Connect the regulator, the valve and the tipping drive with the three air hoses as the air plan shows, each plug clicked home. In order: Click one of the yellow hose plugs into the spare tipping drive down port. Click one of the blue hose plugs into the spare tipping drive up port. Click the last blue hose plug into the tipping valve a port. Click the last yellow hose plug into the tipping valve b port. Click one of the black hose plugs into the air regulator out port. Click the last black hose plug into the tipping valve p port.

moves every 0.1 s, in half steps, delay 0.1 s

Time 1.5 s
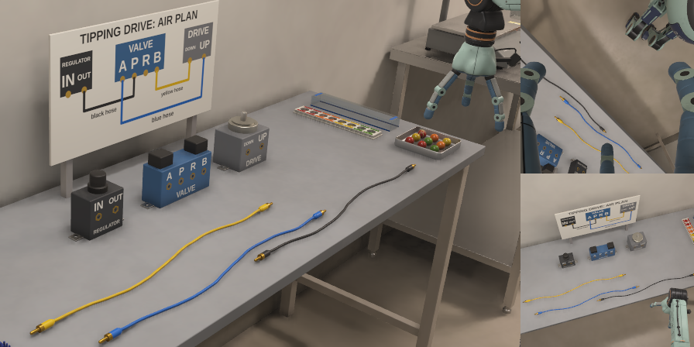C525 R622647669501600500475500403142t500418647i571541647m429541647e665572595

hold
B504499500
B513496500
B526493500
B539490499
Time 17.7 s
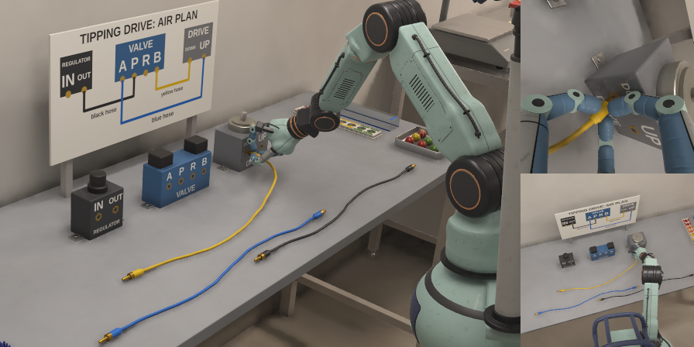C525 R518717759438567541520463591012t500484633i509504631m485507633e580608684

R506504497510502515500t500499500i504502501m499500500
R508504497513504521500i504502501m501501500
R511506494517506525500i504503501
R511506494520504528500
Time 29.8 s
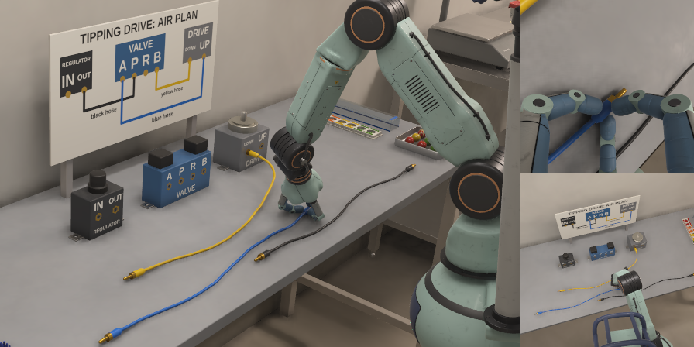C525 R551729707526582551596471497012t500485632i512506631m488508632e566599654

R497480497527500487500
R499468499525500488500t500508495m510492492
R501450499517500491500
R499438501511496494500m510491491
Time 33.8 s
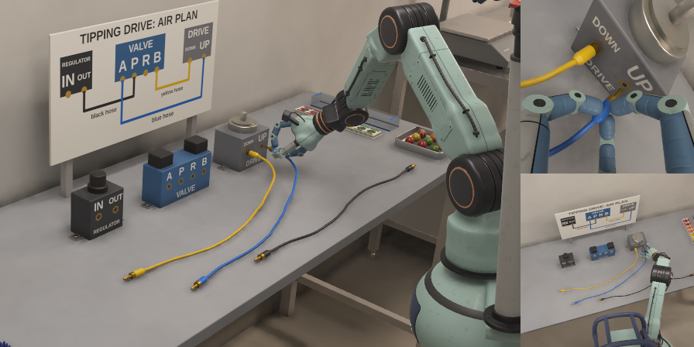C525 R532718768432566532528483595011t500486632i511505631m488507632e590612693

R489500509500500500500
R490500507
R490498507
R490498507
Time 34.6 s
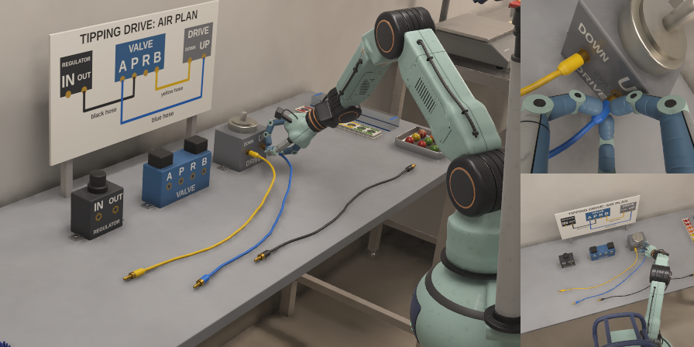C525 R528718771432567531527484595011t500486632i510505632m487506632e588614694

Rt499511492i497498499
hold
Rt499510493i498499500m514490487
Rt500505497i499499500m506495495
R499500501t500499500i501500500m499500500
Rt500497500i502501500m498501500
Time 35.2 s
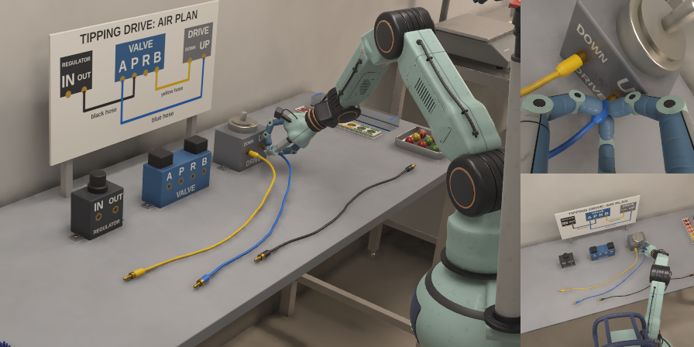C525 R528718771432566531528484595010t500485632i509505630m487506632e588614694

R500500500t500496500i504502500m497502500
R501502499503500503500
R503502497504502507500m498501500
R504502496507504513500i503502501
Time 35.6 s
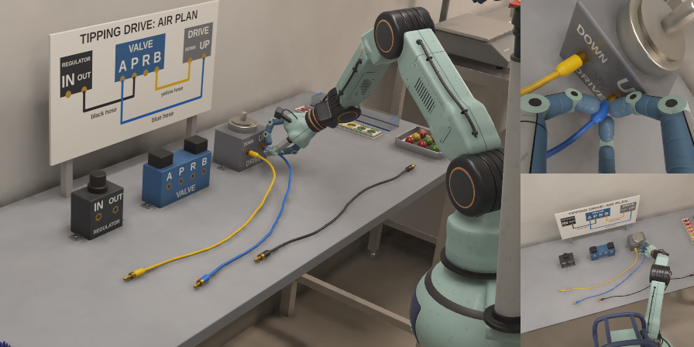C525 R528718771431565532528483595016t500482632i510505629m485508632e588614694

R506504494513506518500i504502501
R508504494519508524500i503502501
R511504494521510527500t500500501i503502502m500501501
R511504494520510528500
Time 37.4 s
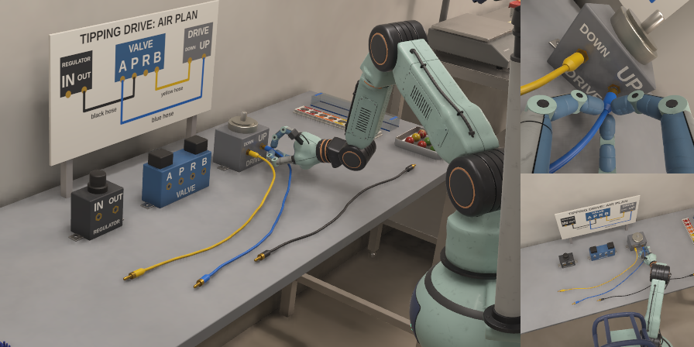C525 R530719769420529552545473585010t500487633i511506633m488507632e587623699

R494496506t500501499i498499499m501499500
R493496507t500510493i488493491m511493491
R490498507t500517488i480488482m519489482
R489500509t500521484i476486475m524486475
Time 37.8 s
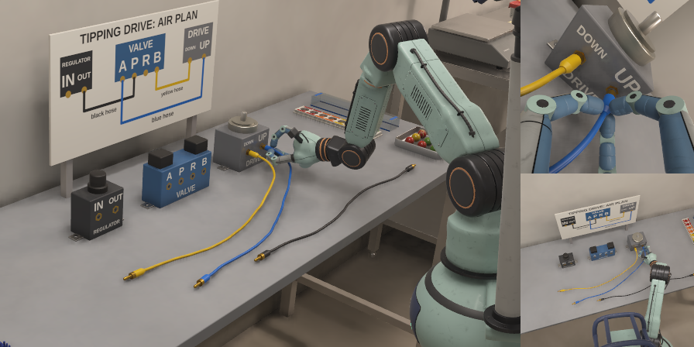C525 R530718770420529552545473585009t500487633i510506633m489506633e587622698

R486500511
R483500511
R482500513
R482500513
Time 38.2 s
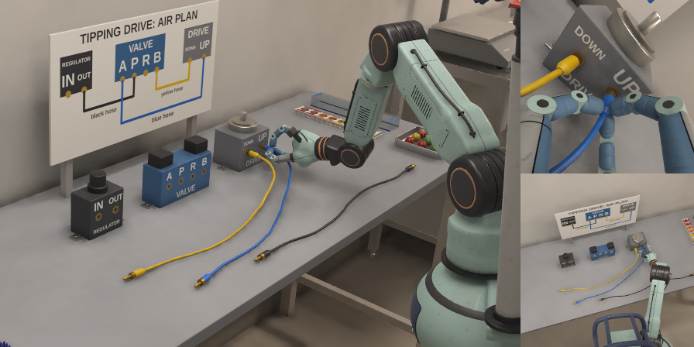C525 R529718770420529552545473585008t500487633i509506632m489506633e587623698

R486500509
hold
hold
R492500506
R494500503
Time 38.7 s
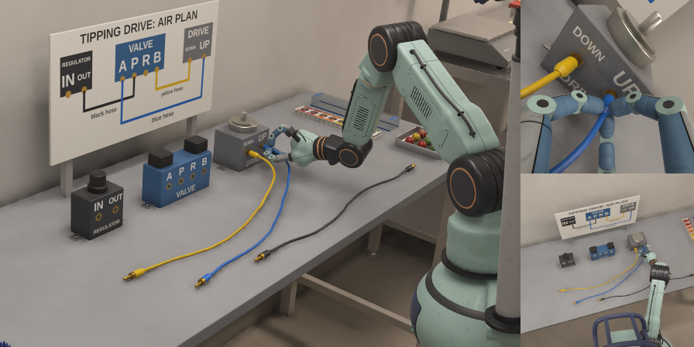C525 R528718771420529552545473585008t500487633i509506632m489506633e586623698

R499500501
R501498499
R503498497
Rt500518486i480488481m521488480
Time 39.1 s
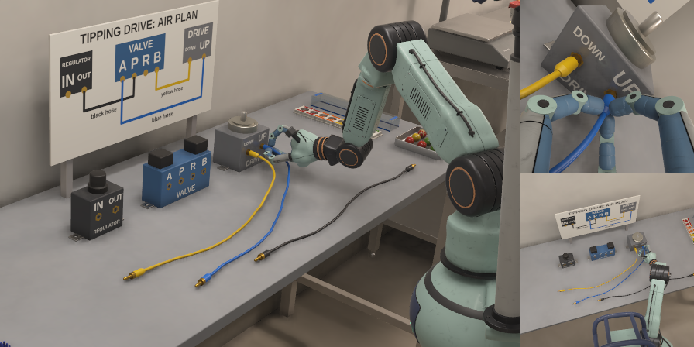C525 R528718771420529552545473585008t500487634i509506632m489506633e587623698

R501500499t500517486
Rt500519485i478486478m523487478
Rt500515488i482489483m519489483
R503500497t500506496i493496495m507496495
Rt500499500i501500500m499500500
R506500497t500496500i503502500m497502500
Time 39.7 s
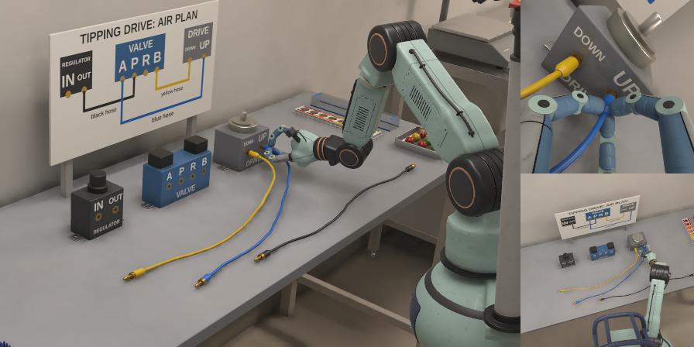C525 R529718770420529552545473585008t500488634i509506633m489506633e587623698

R506498497t500494500i505503500m495503500
R506488497497500497500t500488499i511506500m490506499
R507478493494498494500t500492499m493504499
R511464486494496492500i506503500
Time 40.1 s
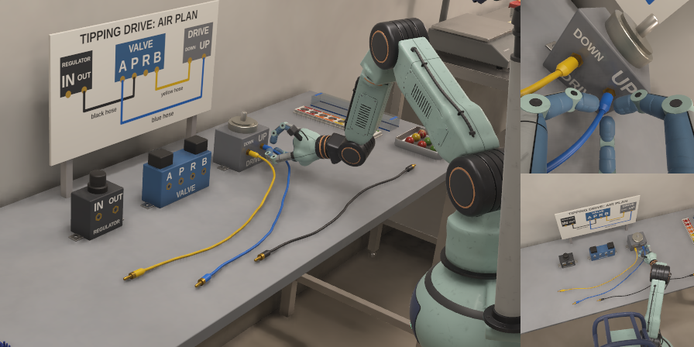C525 R530716770420530552545473585023t500479633i515510632m483510633e587621698

R511456477493492487500
R502460455491484486500t500501500
R492470434493474485500
R482478418496468484500
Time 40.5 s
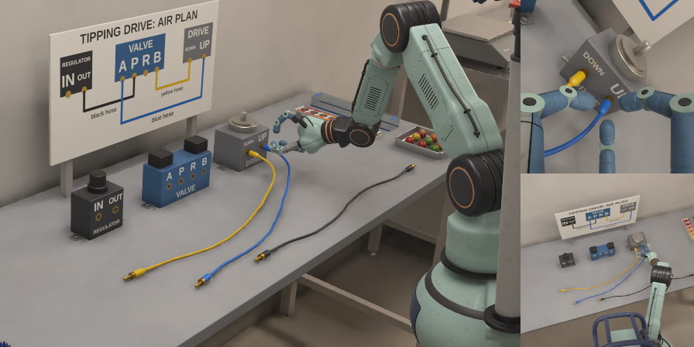C525 R531708762419540542534474590030t500477633i519512633m480511632e590610691

R475486408498464487500
R472490403498462487500
R472492403498462487500
R472494400500462489500
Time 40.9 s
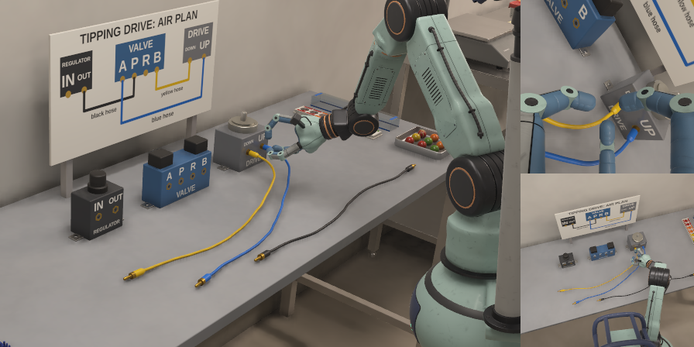C525 R526705741416549520507473596029t500477633i519512633m480512632e590601684

R472496400500462489500
R472494400501462487500
R472496400503462489500
R472498400503462489500
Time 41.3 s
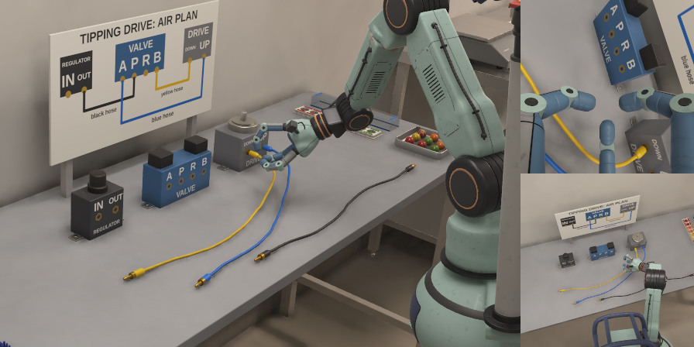C525 R520704718418557498478472594029t500477633i519512633m480512632e588596676

R472498400504462487500
R471498398506462489500
R472500400504464490500
R472502400507464490500
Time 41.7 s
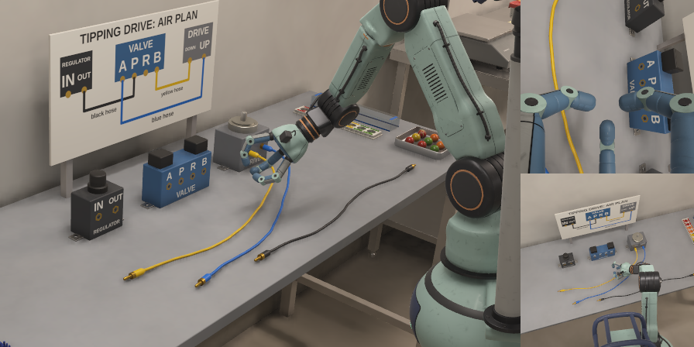C525 R514704696426564479451472583029t500477633i519512633m480512632e585592667

R474504401507464490500
R475506400507464490500
R475508403508464491500
R475512403508464491500
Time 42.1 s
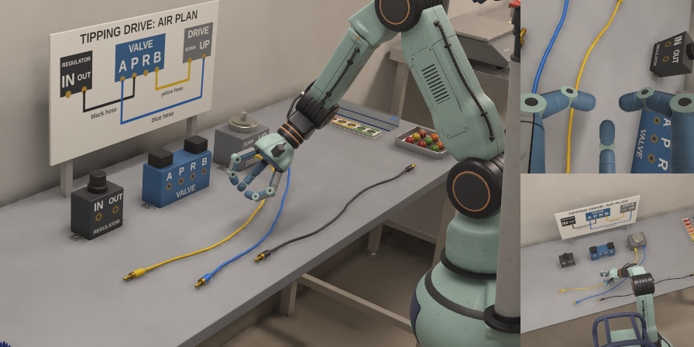C525 R508705673439571465429472565029t500477633i519512633m480512632e581590659

R477516404510464493500
R477522404508464494500
R475526405508466494500
R477534410511466494500
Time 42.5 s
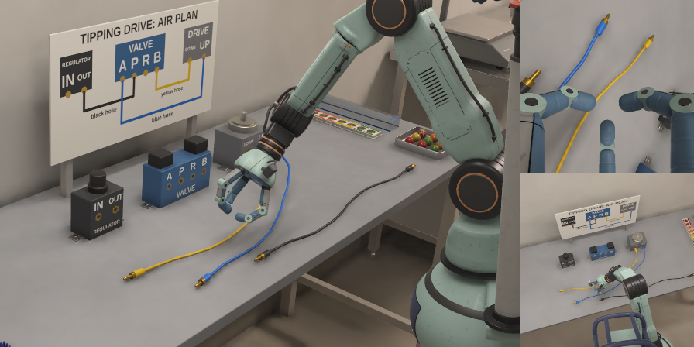C525 R503710652454577456413472541029t500477633i519512633m480512632e575591652

R479538410511466494500
R481536417511470497500
R481534425510472498500
R488524446506480500500
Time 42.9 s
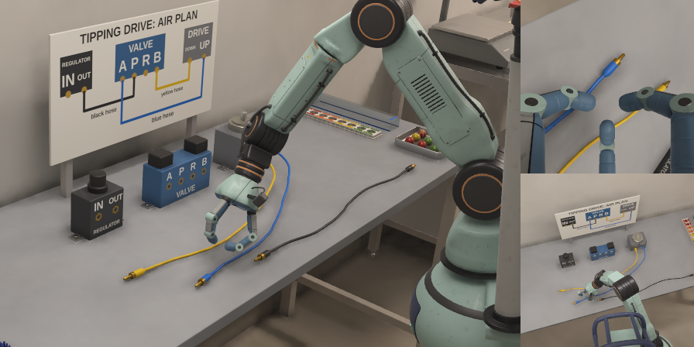C525 R499718633468583454405472516029t500477633i519512633m480512632e567595645

R493516468503488500500
R497506486
hold
R500500500500500500500
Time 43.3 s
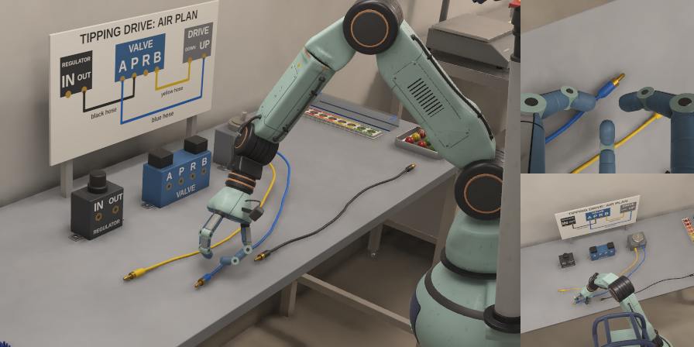C525 R497721626472584453404473507029t500477633i519512633m480512632e563597641

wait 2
R497504494
R493510487500498500500
R490520479
R487526473500498500500
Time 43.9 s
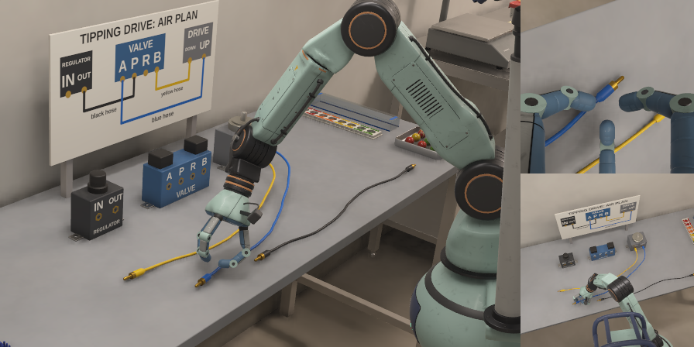C525 R496723624473584453404473506029t500477633i519512633m480512632e562598641

R488528477
R493524487
R497518494
R499512499
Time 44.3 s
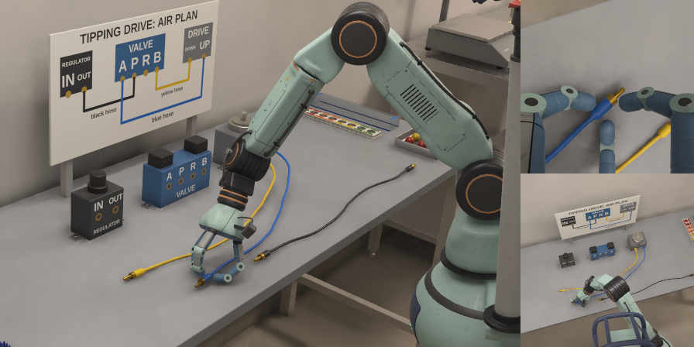C525 R494728620473584453404473506029t500477633i519512633m480512632e557602640

R500506500
hold
R499506501t500499500
Rm500500501
Rt500504501i496497500m503498501
Rt500504501
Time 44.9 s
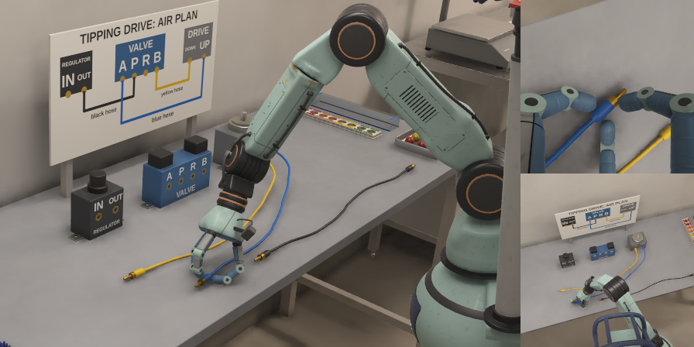C525 R494729620474584453404473506029t500478632i519512633m481512632e557603640

Ri496497500m504497500
Rt500504500i496497500m504497500
Rt500504500i496498500m504497500
Rt500504500i496498500m504497500
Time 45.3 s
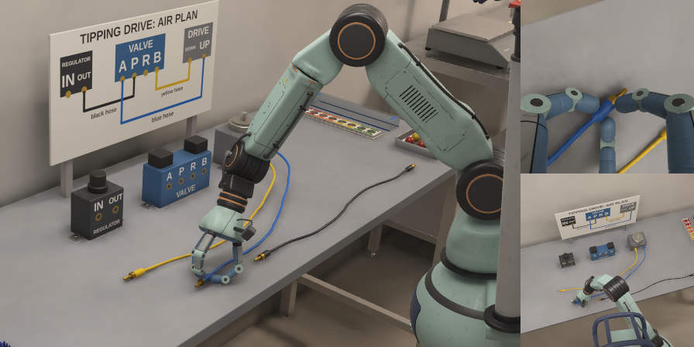C525 R494729620474584453404473506020t500482633i515509633m485509632e557603640

R500504500t500499500i500501500m504497500
Rt500500499i499499499m501499499
Rt500502498i496498497m503498497
Rt500504498i495497497m503498497
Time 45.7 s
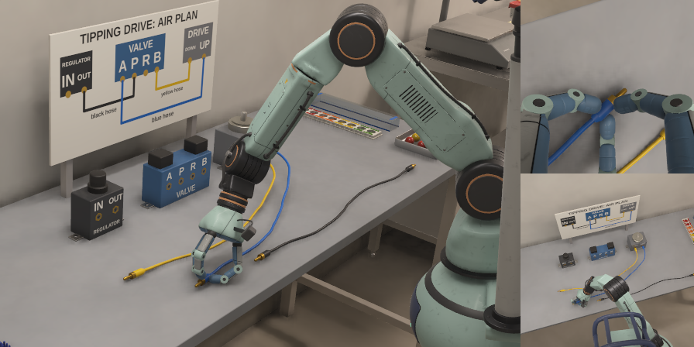C525 R494729620473584453404473506016t500484633i514508633m487507633e557603640

hold
Ri497498500
Rm503497498
Ri497498499m504496497
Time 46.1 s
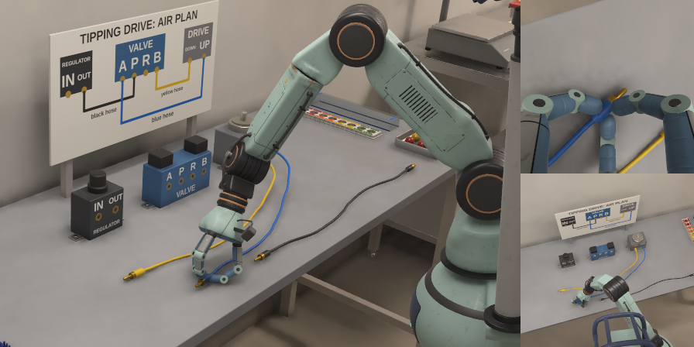C525 R494729620473584453404473506013t500485632i512507631m488508632e556603640

hold
hold
R501502501496498501500t500505497i495497498m506495495
R501500501490498504500m507495495
R501498501483500509500t500506496i494496497m508494494
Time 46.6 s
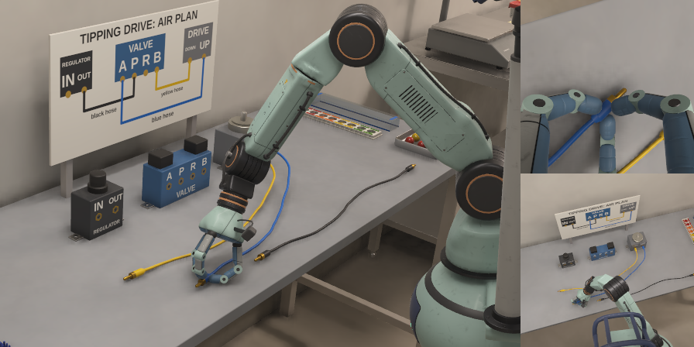C525 R494729620473583451404472506013t500485632i512507631m488507632e556603640

R500492503476500513500t500507496i493496496m508494493
R500480506472500514500i496498498m509492493
R501468507473502516500t500508495m509492492
R497462520479514513500t500508494m510491491
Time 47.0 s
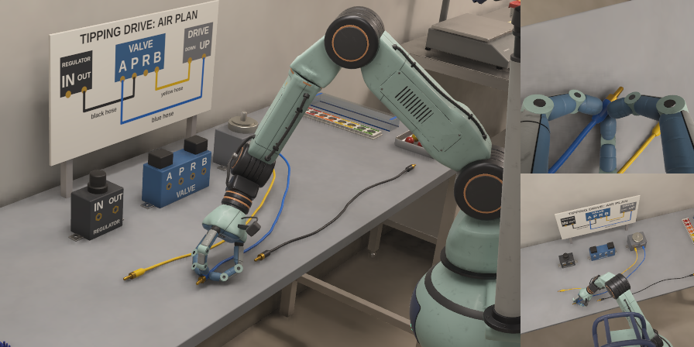C525 R494727620467572439407466511009t500485632i508504629m488508632e556606645

R493462535486524509500t500509493i497498499m510490490
R492470548493532504500t500508495i499500501m509490492
R491480552497536503500m508490491
R491486552499538501500
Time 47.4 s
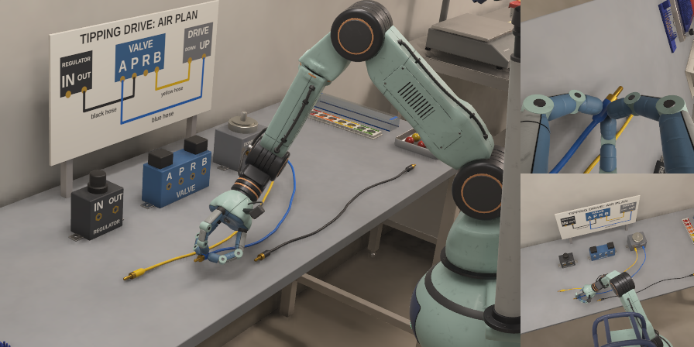C525 R493719626454562437412461526009t500485632i508504629m489508632e560603649

R489488551500538500500i500500501
R489488554501538499500
R491488552501536499500t500508494i499500501m509488490
R491488552500538500500i500500502m508489491
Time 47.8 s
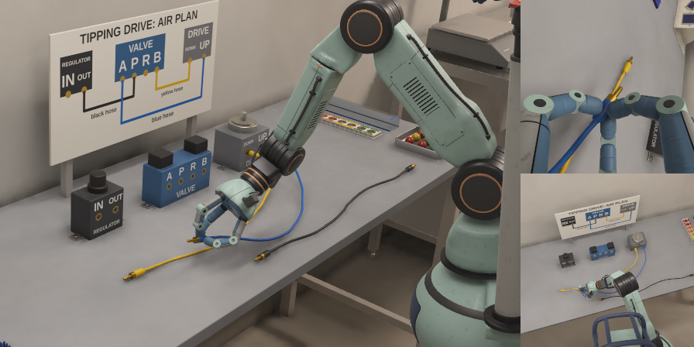C525 R490716640436562454425461553009t500485632i508504629m489508632e564599650

R488490552501538501500t500509493i499499501m509488489
R488492552501538501500t500510492i498499500m511487488
R491494552500538500500t500511491i496498499m512486486
R491496552500538500500
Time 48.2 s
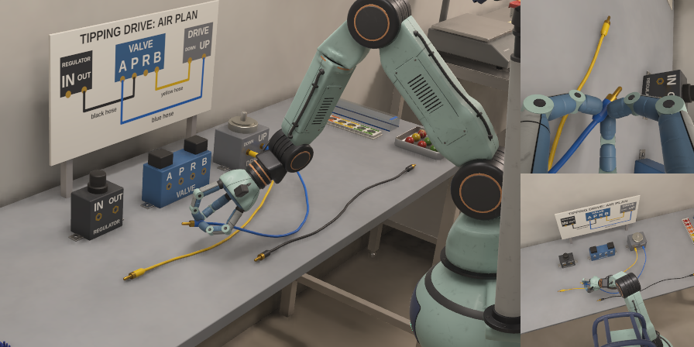C525 R487713652425561474443461572009t500485632i508504630m488508632e567596650

R488498552500538500500t500512491i497498499
R488500552501538499500
R489502554501538499500
R489504551501538501500t500511491i498499500m512485485
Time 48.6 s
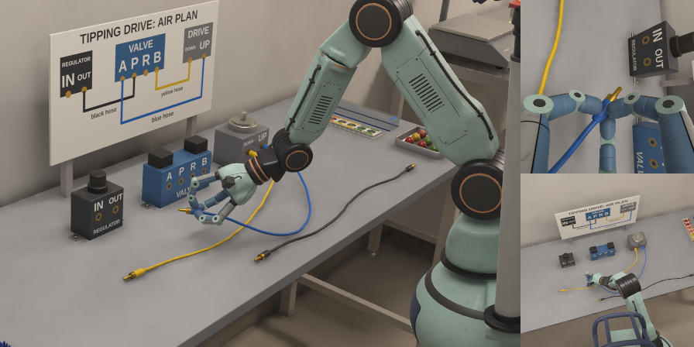C525 R485713664421562496466461585009t500485632i508504630m488507632e567596649

R489506551501538501500
R488508552501538499500
R488512552501538499500
R489514551500538500500t500512491i499500501
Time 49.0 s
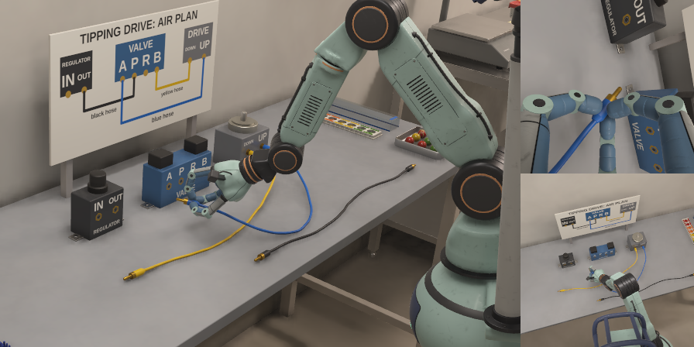C525 R483714677424562519491461592009t500485632i508504630m488507632e565597648

R488512552501538501500
R488510550503536500500
R489510543501532499500i500500502
R493508530500524500500
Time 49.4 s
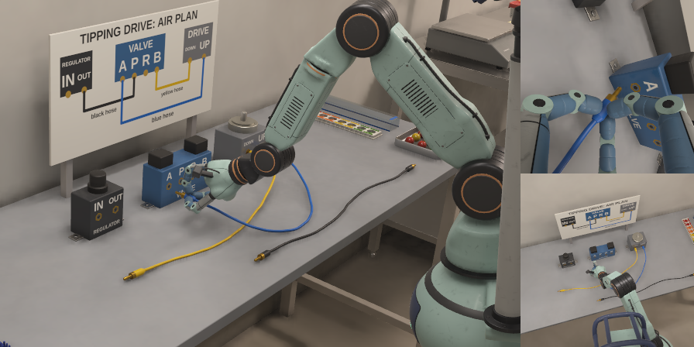C525 R480717689432562539517461591009t500485632i508504630m488507632e561601648

R496506518500516500500
R497502509t500510491i501500502m511487487
Rt500509493i502501502m509489490
hold
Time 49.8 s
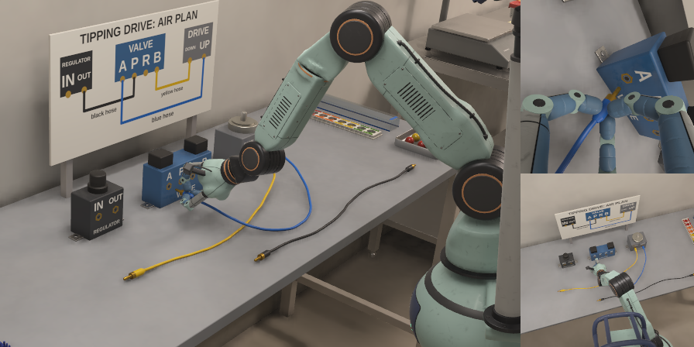C525 R480718694437562547528461588010t500485632i508505631m488507632e559604648

hold
R499500501t500510493
R494500506501504499500
R489500509500506497500
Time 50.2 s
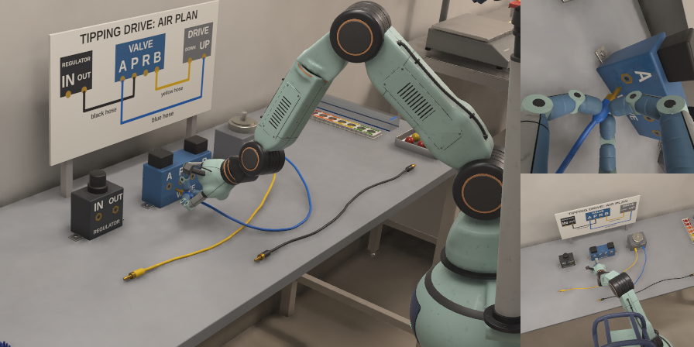C525 R479718694437562547528461588011t500485632i510505632m488507632e558604648

R485500510499506499500
R483500511499504499500
R485498510499502499500
R489500509
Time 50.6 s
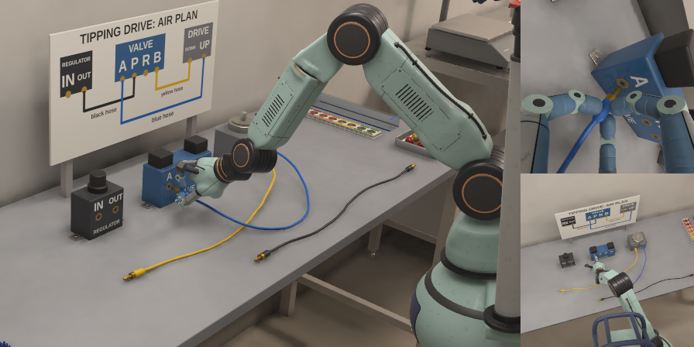C525 R476718696440563550531461587011t500485632i510505632m488507632e557605648

R490500507
R490500507
R490498507
R489498509i500499499m510488489
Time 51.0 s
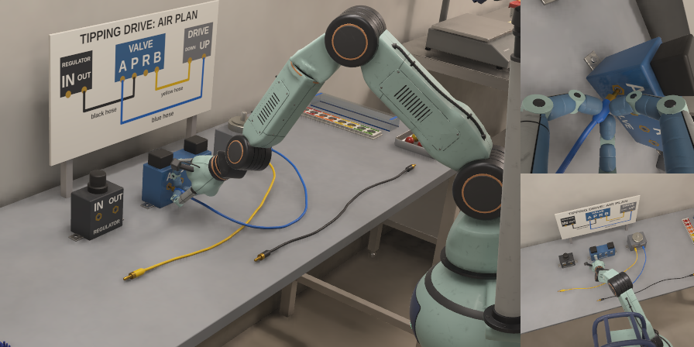C525 R474718698441564549531461587011t500485632i510506632m488507632e556606649

R489498509t499511492i498498498m511488488
R489498509i496497497m513488487
Rt499512491m513487487
Rt499511492i496497498m512488488
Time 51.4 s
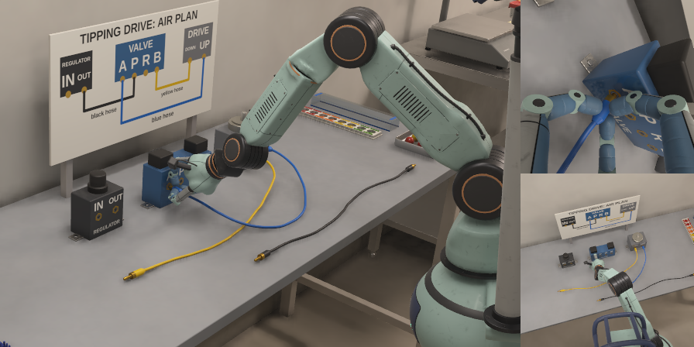C525 R473718699441564549531461587011t500485632i510505631m488507632e556607649

hold
hold
Rt500506496i498499499m507493494
R499498501t500501500i499500500m501500500
Rt500498500i502501500m498501500
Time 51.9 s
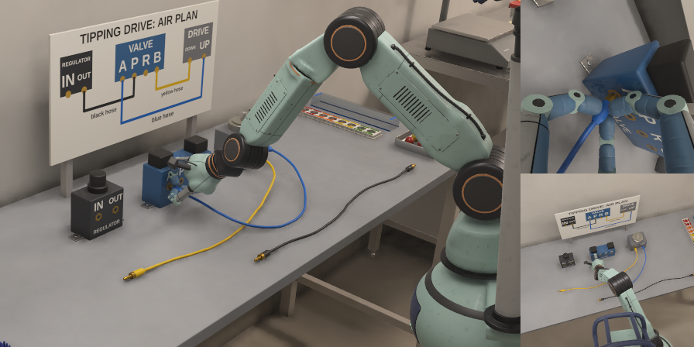C525 R473718699441564549531461587011t500485632i510505631m488507632e556607649

R500500500t500496500i504502500m497502500
R501500499503500503500m497501500
R503502497506500506500
R506502497510498513500t500499500i503502500
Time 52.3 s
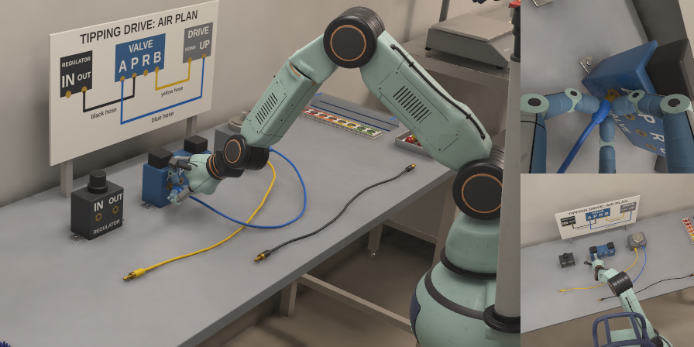C525 R473718699440562550531460586017t500481632i513507631m485508632e556607649

R507504496514496520500i503502501m499501500
R508506494517496522500i503502501
R508508494519496524500t500500501m499501501
R508506494519496524500i501501501
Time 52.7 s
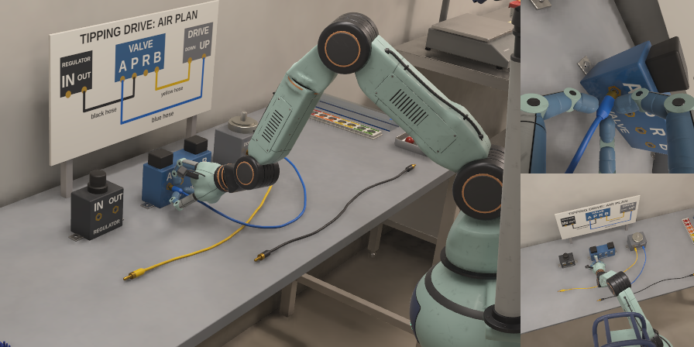C525 R474718698431547555535456582021t500481632i516508632m484509632e554610649

R508506494517496522500
R506504497513498515500
R504502499507500510500
hold
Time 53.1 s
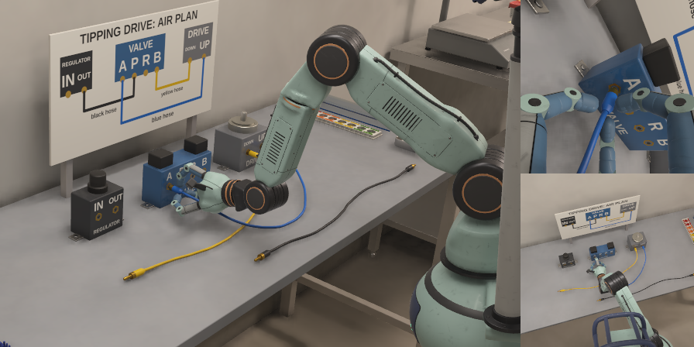C525 R475719697424531557540452578022t500481633i516509632m484510633e549617650

R501502501501500501500
hold
R500500500
Rt500505500i496498500m505497500
R500500500
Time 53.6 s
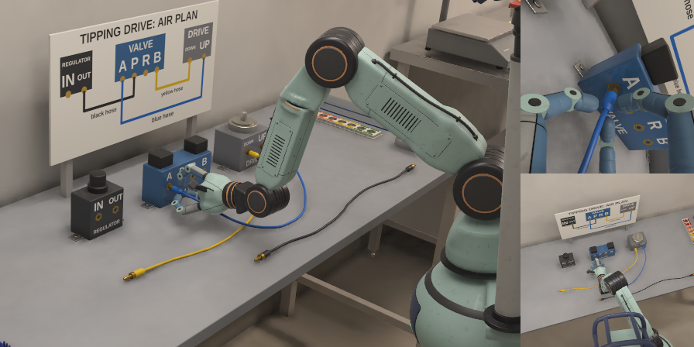C525 R476719697424529558541452578022t500481633i516509632m484510633e549618651

R499502501t500505500i496498500
Rt500504500i496498500m505497500
R499500501t500504500i496498500m505497500
R497496503t500502500i499500500
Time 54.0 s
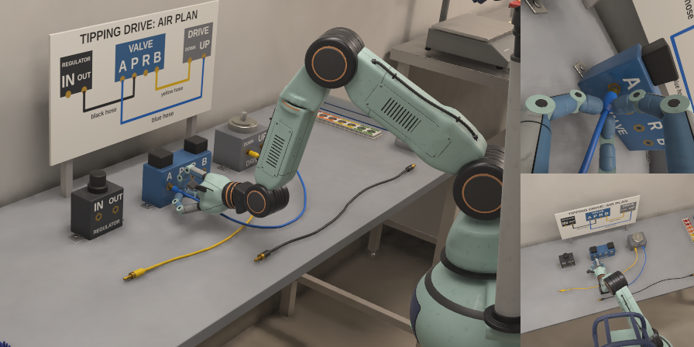C525 R475719697424529558541452578012t500486633i513507633m488507633e549618651

R494496503t500499500i501500500m505497500
R493496504t500507495i490494493m510494492
R492498506t500514490i481489485m518490483
R489498509t500520484i475486476m523487474
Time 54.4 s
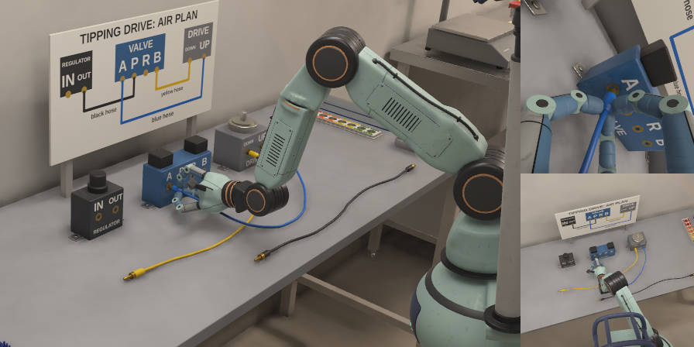C525 R475718697424529558540452578008t500487633i512507633m492505633e549618650

R485500510
R482500513
R480498514
R479498516
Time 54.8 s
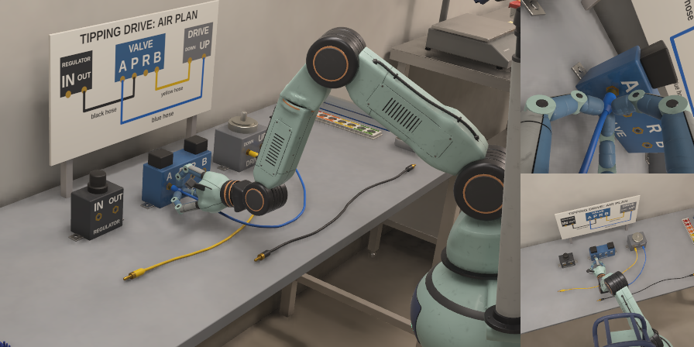C525 R474719698424530557540452578008t500487632i512507632m491505633e549618651

R483498511
R483498511
hold
hold
R489498509
